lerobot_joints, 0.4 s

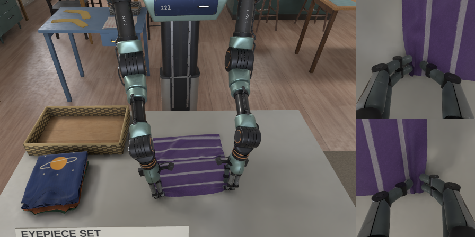R joints 21 -6 46 7 -63 -2, 513 -133 18, 8 21 -98, 100 0 8, 14, tips 0 -14 145, 12 16 146, -12 19 146. L joints 18 -6 51 7 -62 -2, 508 131 19, 11 -21 -97, -99 0 -11, 14, tips 0 17 145, 12 -15 146, -12 -14 147. Torso joints 932. Base. Camera 1075 -114 872, -75 7 -66, 9 100 0
{"right_j1.pos": 21.4, "right_j2.pos": -5.7, "right_j3.pos": 46.0, "right_j4.pos": 7.4, "right_j5.pos": -62.8, "right_j6.pos": -1.8, "right_grip.pos": 11, "right_thumb_x.pos": 0.0, "right_thumb_y.pos": -14.0, "right_thumb_z.pos": 144.8, "right_index_x.pos": 11.5, "right_index_y.pos": 15.8, "right_index_z.pos": 146.3, "right_middle_x.pos": -11.5, "right_middle_y.pos": 19.2, "right_middle_z.pos": 146.5, "left_j1.pos": 18.2, "left_j2.pos": -6.2, "left_j3.pos": 50.6, "left_j4.pos": 6.6, "left_j5.pos": -62.5, "left_j6.pos": -1.7, "left_grip.pos": 11, "left_thumb_x.pos": 0.0, "left_thumb_y.pos": 16.8, "left_thumb_z.pos": 145.1, "left_index_x.pos": 11.5, "left_index_y.pos": -14.7, "left_index_z.pos": 146.4, "left_middle_x.pos": -11.5, "left_middle_y.pos": -13.7, "left_middle_z.pos": 146.8, "t1.pos": 931.8, "forward.pos": 0.0, "left.pos": 0.0, "turn_left.pos": 0.0}

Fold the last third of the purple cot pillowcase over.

{"right_j1.pos": 18.8, "right_j2.pos": -5.9, "right_j3.pos": 49.3, "right_j4.pos": 6.9, "right_j5.pos": -61.7, "right_j6.pos": -2.0, "right_grip.pos": 3, "right_thumb_x.pos": 0.0, "right_thumb_y.pos": -8.7, "right_thumb_z.pos": 145.6, "right_index_x.pos": 11.5, "right_index_y.pos": 9.8, "right_index_z.pos": 146.3, "right_middle_x.pos": -11.5, "right_middle_y.pos": 11.7, "right_middle_z.pos": 146.5, "left_j1.pos": 15.2, "left_j2.pos": -6.4, "left_j3.pos": 54.0, "left_j4.pos": 6.3, "left_j5.pos": -60.2, "left_j6.pos": -2.4, "left_grip.pos": 1, "left_thumb_x.pos": 0.0, "left_thumb_y.pos": 10.1, "left_thumb_z.pos": 145.9, "left_index_x.pos": 11.5, "left_index_y.pos": -8.5, "left_index_z.pos": 146.4, "left_middle_x.pos": -11.5, "left_middle_y.pos": -6.3, "left_middle_z.pos": 145.9, "t1.pos": 931.5, "forward.pos": 0.2, "left.pos": 0.0, "turn_left.pos": 0.0}
